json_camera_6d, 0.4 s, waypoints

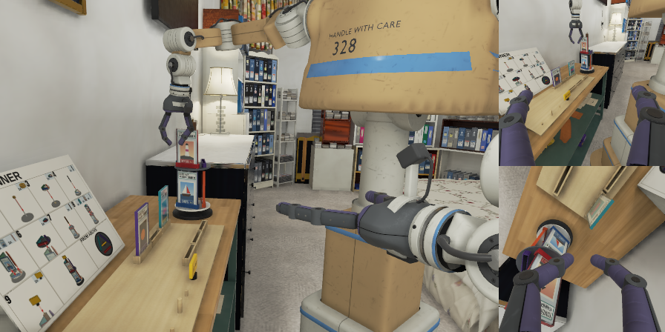R -236 -80 1114, -14 94 32, -86 4 -51, 21, tips 0 -19 146, 0 19 146. L 114 50 476, -42 -11 90, 91 -7 42, 126, tips 0 75 146, 0 -74 147. Base. Camera 1223, 3 -98 -18
{"right": {"position": [-0.236, -0.080, 1.114], "rotation": [0.491, 0.349, -0.798, -0.859, 0.043, -0.510], "gripper": 0.021, "thumb": [0.000, -0.019, 0.146], "index": [0.000, 0.019, 0.146]}, "left": {"position": [0.114, 0.050, 0.476], "rotation": [-0.015, -0.992, -0.124, 0.906, -0.066, 0.417], "gripper": 0.126, "thumb": [0.000, 0.075, 0.146], "index": [0.000, -0.074, 0.147]}, "base": [0.000, 0.000, 0.000]}

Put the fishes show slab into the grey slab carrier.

{"right": {"position": [-0.269, 0.006, 1.082], "rotation": [0.145, 0.274, -0.951, -0.988, -0.003, -0.152], "gripper": 0.021, "thumb": [0.000, -0.018, 0.145], "index": [0.000, 0.020, 0.147]}, "left": {"position": [0.115, 0.050, 0.476], "rotation": [-0.014, -0.992, -0.125, 0.907, -0.065, 0.417], "gripper": 0.126, "thumb": [0.000, 0.075, 0.146], "index": [0.000, -0.074, 0.147]}, "base": [0.000, 0.000, 0.001]}
